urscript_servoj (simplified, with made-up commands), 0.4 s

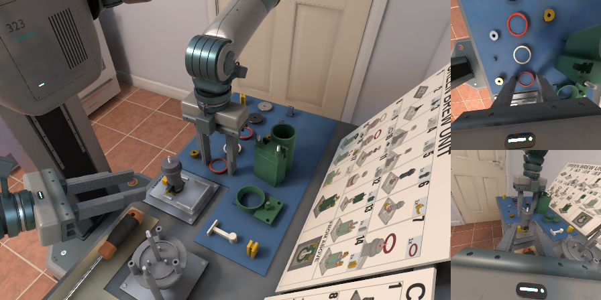R joints 80 79 -104 141 -109 7 -2, 452 -153 86, 39 85 -35, 91 -42 0, 46. L joints 97 20 -101 109 -87 79 -2, 532 25 18, 0 0 -100, 100 1 0, 56. Torso joints 621. Camera 808 -386 538, -38 61 -70, 87 49 -4
right: servoj([1.3964, 1.3740, -1.8180, 2.4612, -1.8943, 0.1210, -0.0363])
right: rq_move(164)
left: servoj([1.6939, 0.3500, -1.7682, 1.8957, -1.5152, 1.3853, -0.0316])
left: rq_move(144)
set_torso([0.621])

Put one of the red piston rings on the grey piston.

right: servoj([1.3954, 1.3742, -1.8179, 2.4611, -1.8958, 0.1195, -0.0361])
left: servoj([1.6936, 0.3490, -1.7683, 1.8936, -1.5145, 1.3861, -0.0328])
left: rq_move(180)
